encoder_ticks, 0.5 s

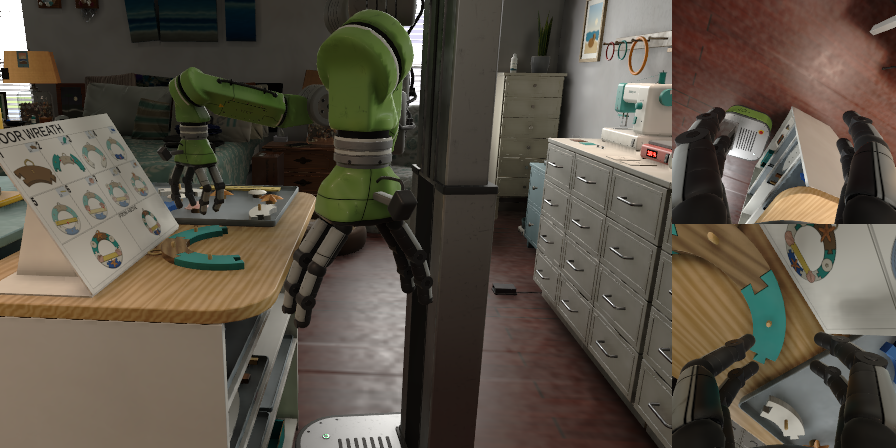R joints -21 -28 85 46 47 -130 111, 445 -60 69, 0 0 -100, 73 -68 1, 65, tips 18 -39 147, 18 42 147, -18 39 147, -18 -39 146. L joints 78 -11 75 49 120 148 -119, 171 619 120, 0 0 -100, 95 33 0, 126, tips 18 74 147, 18 -74 147, -18 -74 147, -18 74 147. Torso joints 768. Base. Camera 254 1179 359, -10 -96 -26, -100 10 1
1813,1733,3015,2575,2578,571,3305,65,18,-39,147,18,42,147,-18,39,147,-18,-39,146,2935,1921,2901,2606,3411,3733,693,126,18,74,147,18,-74,147,-18,-74,147,-18,74,147,768,0,0,2048

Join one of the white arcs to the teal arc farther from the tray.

2000,1829,2913,2625,2638,486,2656,60,18,-38,147,18,39,147,-18,38,147,-18,-38,146,2935,1923,2899,2606,3412,3732,693,126,18,74,147,18,-74,147,-18,-74,147,-18,74,147,768,0,0,2048
